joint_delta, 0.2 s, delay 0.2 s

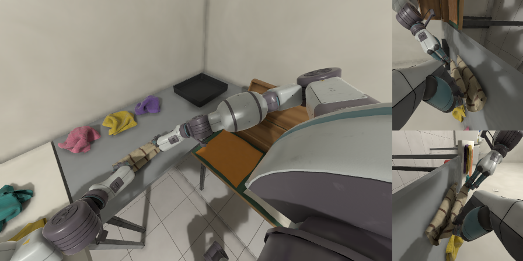R joints 73 76 -79 131 8 -18 -9, 607 -214 885, 84 0 -54, 0 100 0, 0, tips 21 51 153, 31 66 156, 7 53 150. L joints 92 50 -101 134 -5 -47 10, 590 5 885, 84 0 -54, 0 100 0, 0, tips 21 -49 153, 30 -62 155, 7 -58 153. Torso joints 453. Base. Head -45 48. Camera 185 -56 1408, 47 -47 -74, -71 -71 0

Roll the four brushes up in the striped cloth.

R487500509500482501510500t504534484i497472487m500496498 L495500500500492498500500t504466484i498525488m500509494 B500500500
